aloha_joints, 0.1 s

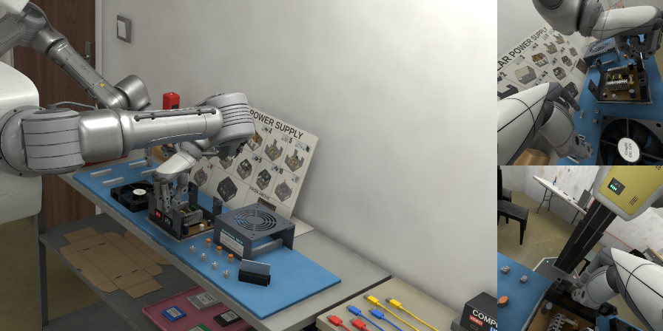R joints 88 25 -108 66 -41 87 48, 517 -24 90, -9 -5 -99, -99 8 9, 0, tips 17 40 134, 18 56 136, 7 49 68, -11 47 60. L joints 83 64 -105 113 60 -23 35, 636 167 110, 0 0 -100, -63 78 0, 46, tips 12 -8 134, 16 -93 135, 7 -47 80, -11 -44 71. Torso joints 782. Base. Camera -435 -1270 922, 64 65 -41, 74 -67 9
[1.452, 1.110, -1.835, 1.976, 1.054, -0.406, 0.606, 0.44, 0.012, -0.008, 0.134, 0.016, -0.093, 0.135, 0.007, -0.047, 0.080, -0.011, -0.044, 0.071, 1.530, 0.442, -1.887, 1.149, -0.715, 1.515, 0.832, 0.00, 0.017, 0.040, 0.134, 0.018, 0.056, 0.136, 0.007, 0.049, 0.068, -0.011, 0.047, 0.060, 0.782, 0.000, 0.000, 0.000]

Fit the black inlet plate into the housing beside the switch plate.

[1.452, 1.110, -1.835, 1.975, 1.054, -0.406, 0.606, 0.44, 0.011, -0.008, 0.134, 0.017, -0.093, 0.135, 0.007, -0.047, 0.080, -0.011, -0.044, 0.071, 1.529, 0.441, -1.888, 1.148, -0.715, 1.516, 0.832, 0.04, 0.016, 0.034, 0.134, 0.016, 0.068, 0.136, 0.007, 0.048, 0.071, -0.011, 0.046, 0.062, 0.782, 0.000, 0.000, 0.000]
